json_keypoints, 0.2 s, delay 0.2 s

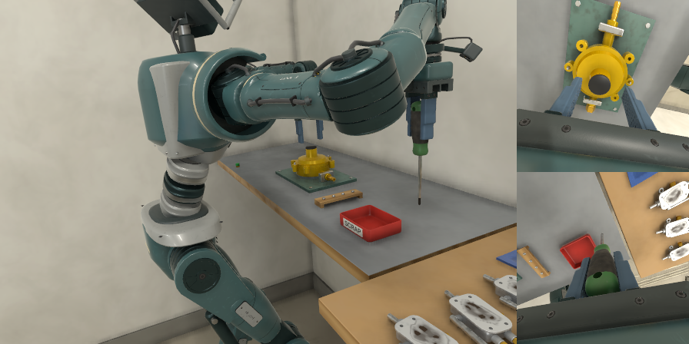R 319 -417 230, -2 -1 -100, -32 -95 2, 32. L 410 71 140, 0 -1 -100, -100 8 0, 60. Base. Camera -234 -866 380, 41 87 -29, 88 -45 -11
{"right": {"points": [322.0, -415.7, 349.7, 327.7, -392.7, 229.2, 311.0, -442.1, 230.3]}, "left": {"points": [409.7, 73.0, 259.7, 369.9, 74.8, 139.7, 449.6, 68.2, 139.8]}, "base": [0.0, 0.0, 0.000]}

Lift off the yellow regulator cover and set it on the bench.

{"right": {"points": [321.9, -416.0, 349.5, 322.5, -408.3, 229.4, 316.1, -427.2, 229.8]}, "left": {"points": [414.6, 80.9, 251.1, 374.5, 83.9, 131.2, 454.1, 75.9, 131.1]}}
